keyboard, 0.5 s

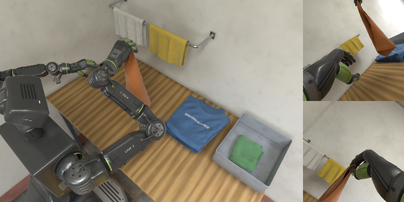R -100 545 746, 39 57 72, 28 -82 50, 0, tips 17 44 122, 21 60 125, 4 58 125, -12 54 121, -27 55 109. L -333 820 901, 71 69 13, -68 72 -14, 39, tips 15 -20 124, 21 -74 125, 4 -74 125, -12 -74 122, -28 -76 109. Base. Camera 1924, 0 76 65, 100 0 0

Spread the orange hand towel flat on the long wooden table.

R> d1 L> d1
